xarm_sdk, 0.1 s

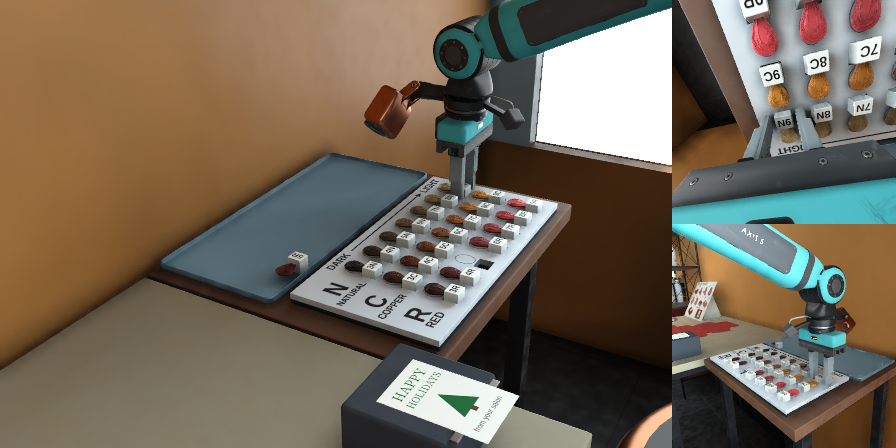R 550 -235 28, 0 1 -100, 34 94 1, 33. Base. Camera 477 972 589, 20 -86 -46, -98 -21 -3
arm.set_servo_cartesian([550.4, -235.2, 28.2, 179.7, -0.2, 160.3])
arm.set_gripper_position(254)
base.move(0.0, 0.0, 0.0)

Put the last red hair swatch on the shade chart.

arm.set_servo_cartesian([550.7, -234.6, 36.9, 179.8, -0.2, 160.3])
